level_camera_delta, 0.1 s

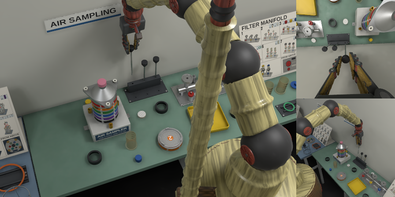R -65 1203 1237, -6 99 15, -94 -1 -35, 26. Base. Camera 1500, 0 78 62, 100 -1 0

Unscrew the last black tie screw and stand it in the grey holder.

R499524499501500500492 B500500500
